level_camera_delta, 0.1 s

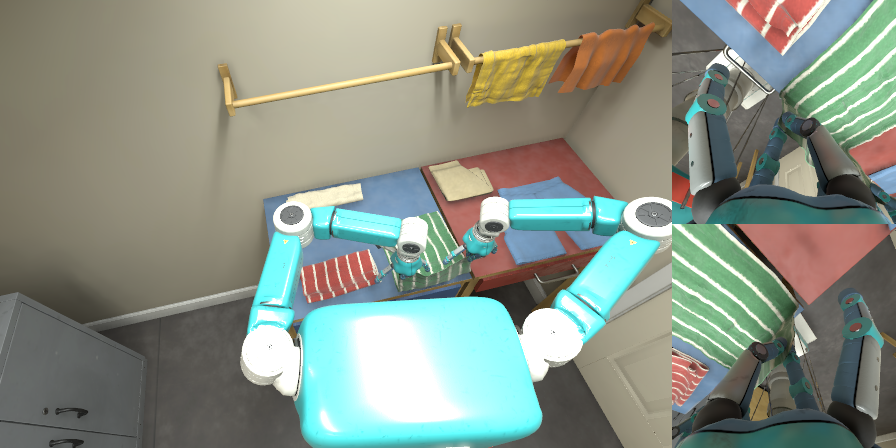R 351 949 509, -2 100 1, 22 1 -98, 0, tips 0 -4 124, 75 0 122, 0 5 127, -75 0 122. L 148 950 454, -1 100 0, -23 0 97, 0, tips 0 6 125, 75 0 122, 0 -3 126, -76 0 122. Base. Camera 1868, -4 83 56, 100 5 0

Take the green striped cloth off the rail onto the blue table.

R500509514493500499501t500520486i500500500m500467477r499500500 L501509512493500499501t500477485i501500500m500532478r500500500 B500500500
